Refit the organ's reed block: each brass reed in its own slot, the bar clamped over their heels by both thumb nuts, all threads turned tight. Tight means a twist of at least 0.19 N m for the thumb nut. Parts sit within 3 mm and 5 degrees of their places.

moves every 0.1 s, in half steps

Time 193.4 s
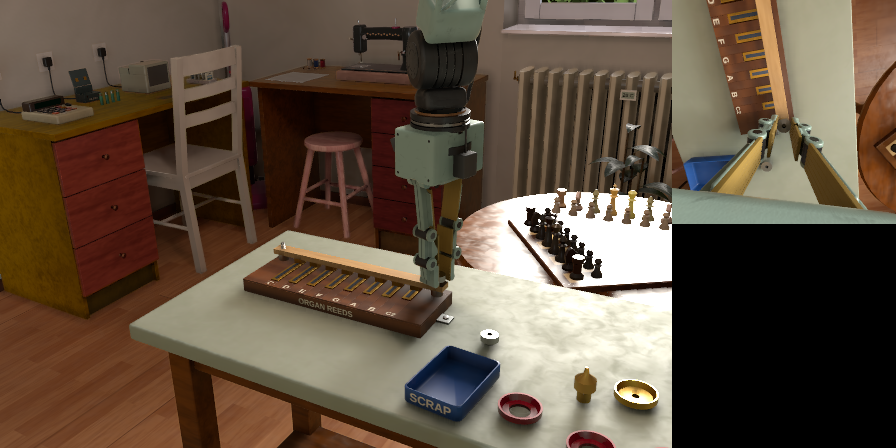C522 R538624501500600500580500560024e551439440

R500500500500584500500
R500500500500584500500
R500500500500584500500
R500500500500584500500
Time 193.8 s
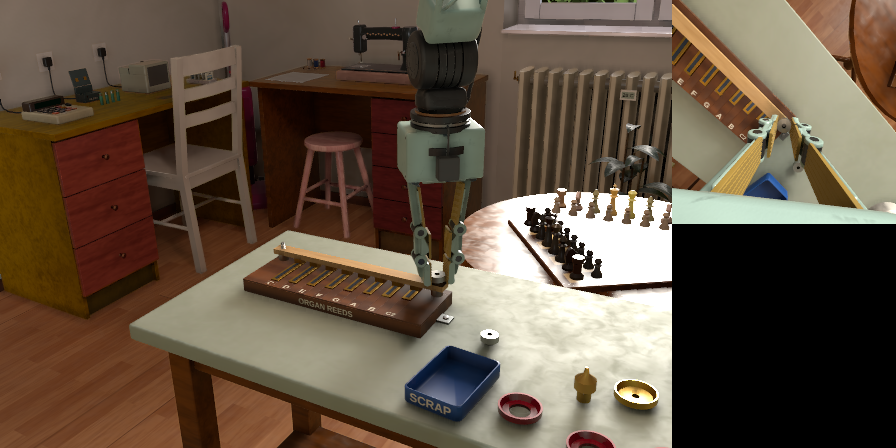C522 R538624501500600500600500503024e551439440

R500500502500586500500
R500500502500586500500
R500500502500584500500
R500500500500584500500
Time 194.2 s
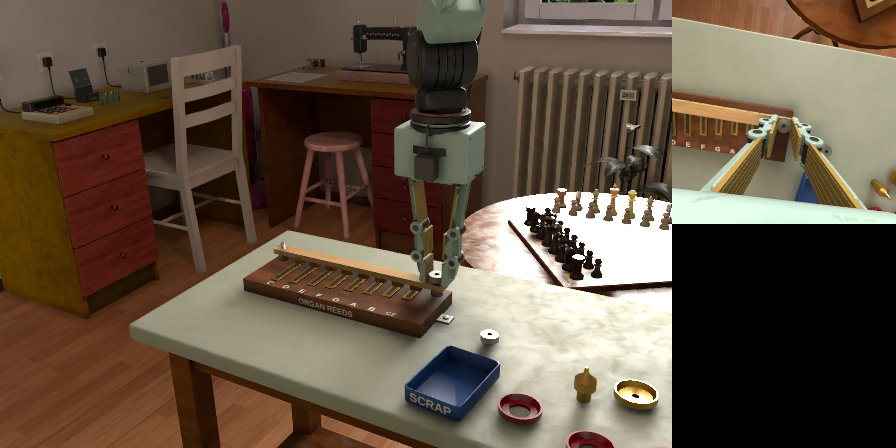C522 R538624501500600500583500444024e551439440

R500500500500584500500
R500500502498582500500
R500500502498576500500
R500500500500554500500
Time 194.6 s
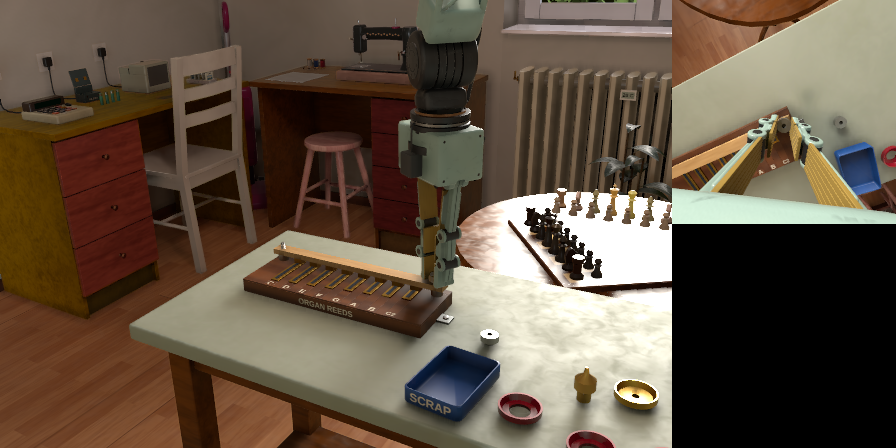C522 R538624501500600500537500407024e551439440

R500500500500526500500
hold
hold
R500500502498536500500
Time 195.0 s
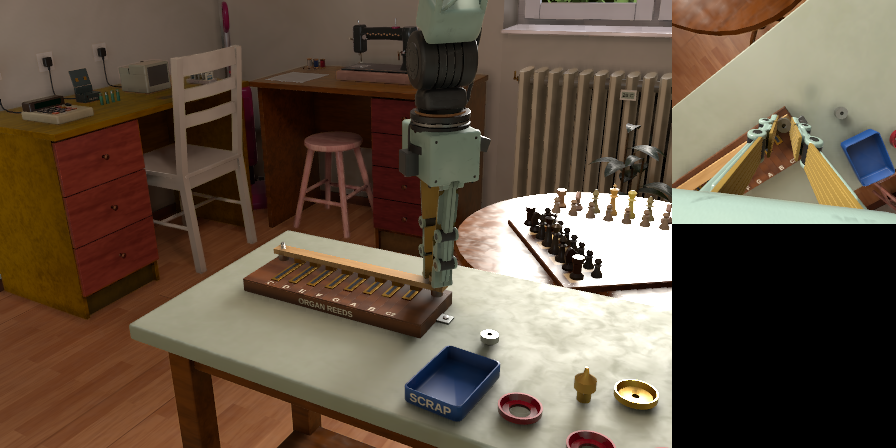C522 R538624501500600500527500404024e551439440

R500500502498570500500
R500500500500572500500
R500500500500542500500
hold
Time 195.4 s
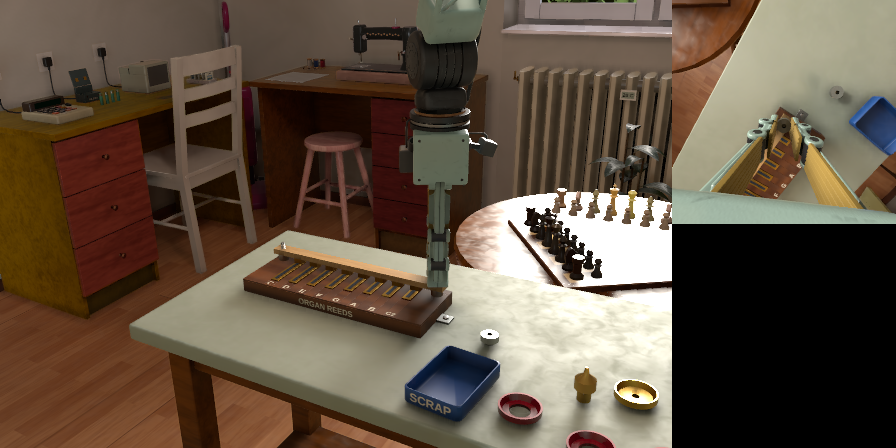C522 R538624501500600500490500400025e551439440

hold
R500498500500506500511
hold
hold
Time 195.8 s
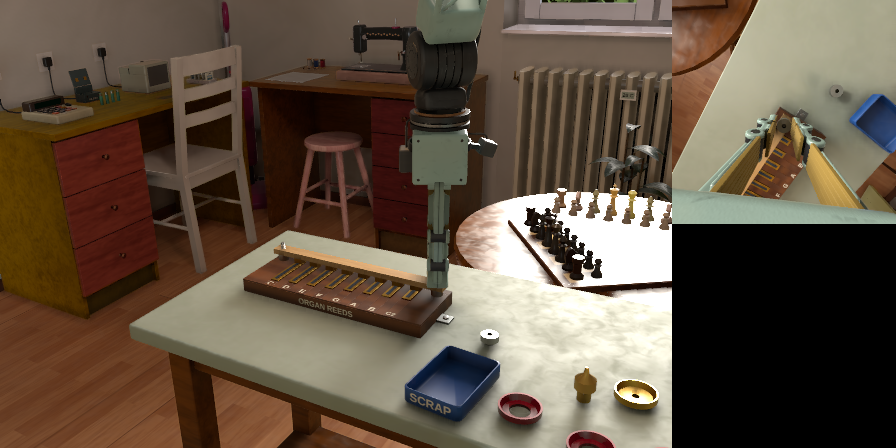C522 R538624501500600500488500401029e551439440

hold
R500498500
R502480496500500500500
R507456489500494500506
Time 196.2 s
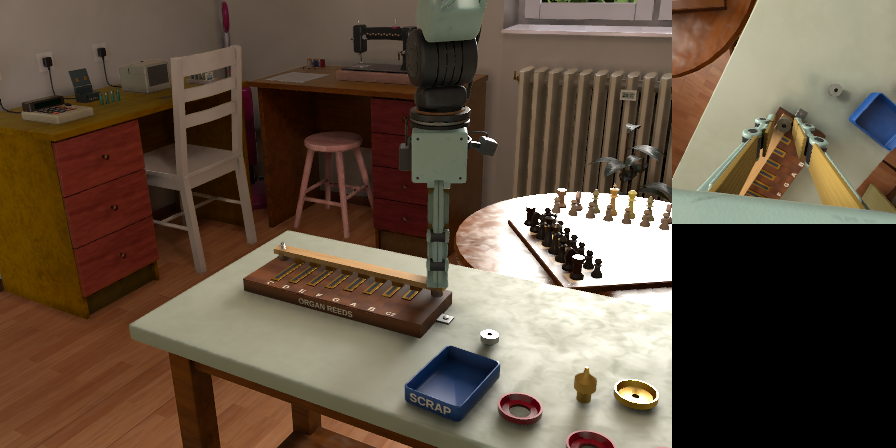C522 R538623501500600500486500401036e551438439

R522450462500470500500
R538462431500442500500
R546482418498424500500
R543494422498420500500
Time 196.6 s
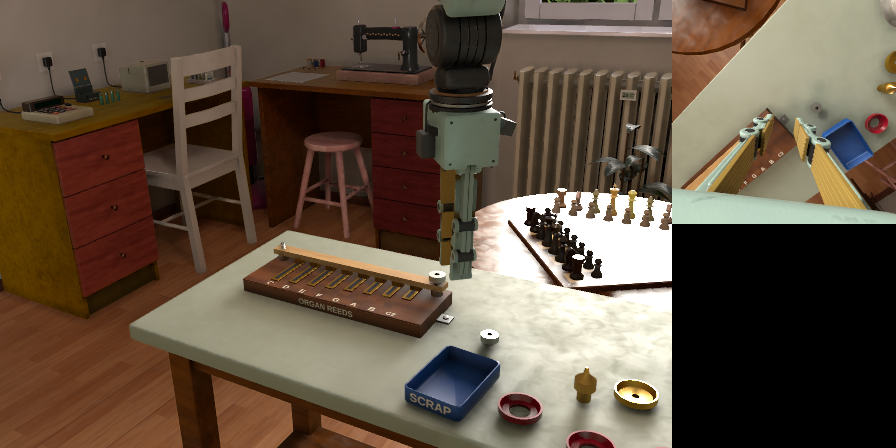C522 R545614489500600501522501402042e556427431

R541516427498420498500
R540532431498422498500
R531556445496434498500
R522572462496450500500
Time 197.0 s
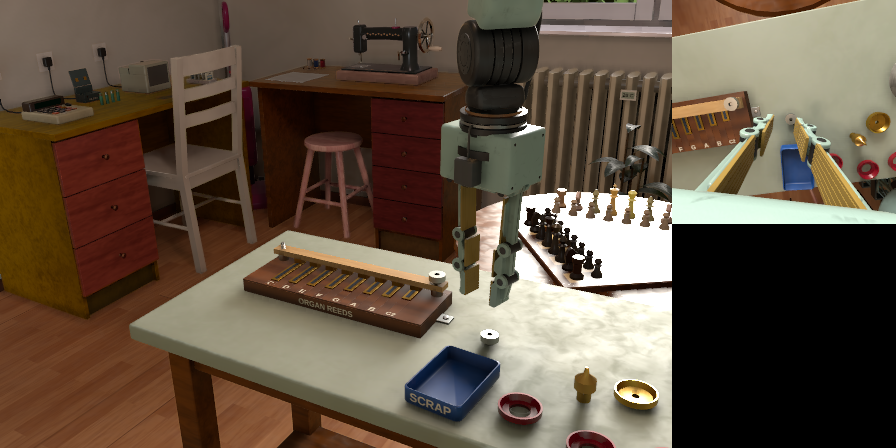C522 R552618477500600502566502425042e560426431

R510566479496472500500
R505542492
R500518500
hold
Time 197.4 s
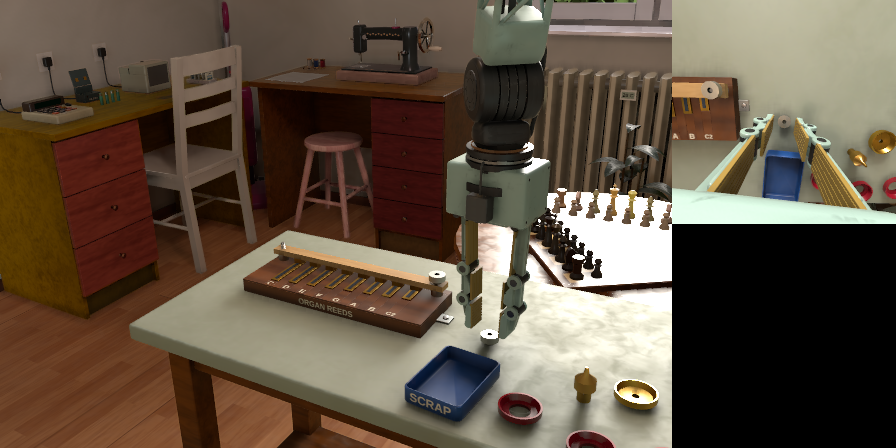C522 R554630473500600500578500437042e560433437

hold
R500500500
hold
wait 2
R500510500
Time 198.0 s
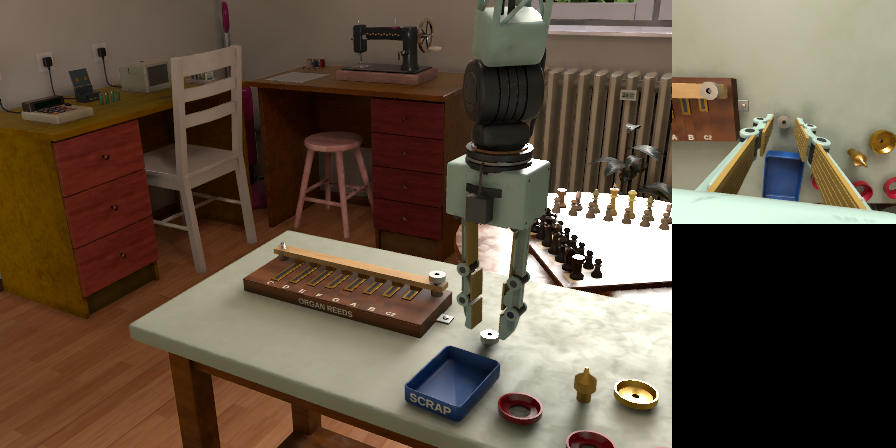C522 R554630473500600500578500437042e560433437

R500520500500502500500
R502526500
R502520500500502500500
R500512500
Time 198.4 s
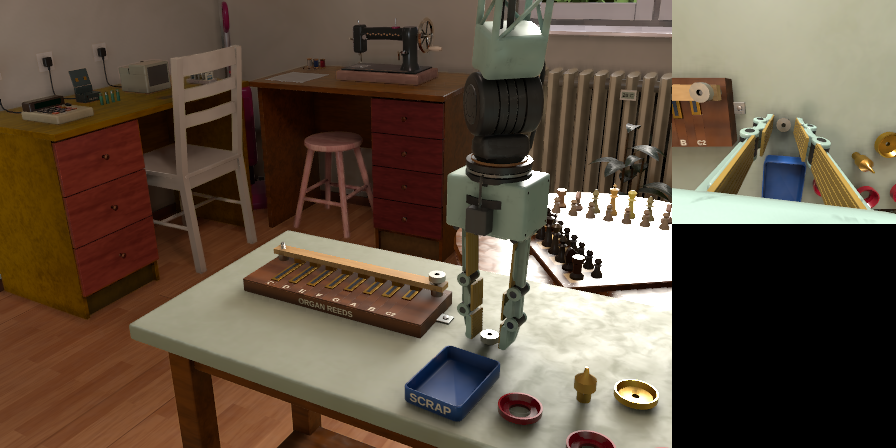C522 R555635473500600499577500436042e560437440

R500508500502500500474
hold
hold
hold
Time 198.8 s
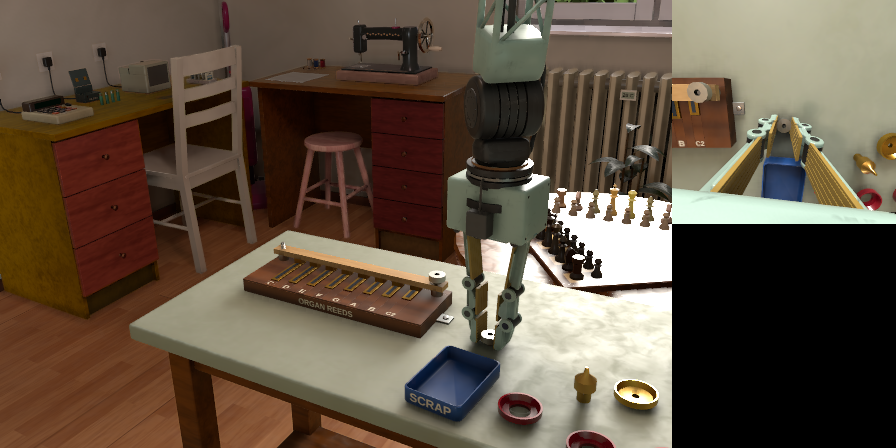C522 R555636473500600500577500436026e559438441

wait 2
R498498500
R498484500
R498464502498498500500
R487434511498484500500
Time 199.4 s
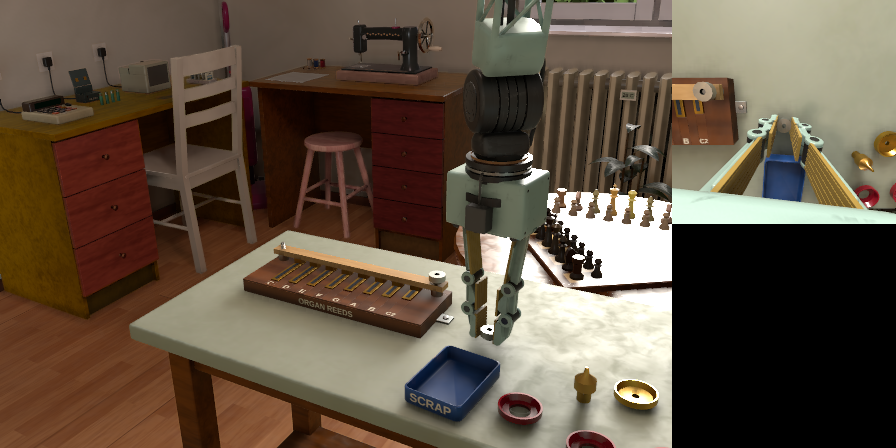C522 R554633473500600500577500436025e559435438

R474416526500466500500
R454424538500446498500
R441450549500430500500
R435478554498422500500
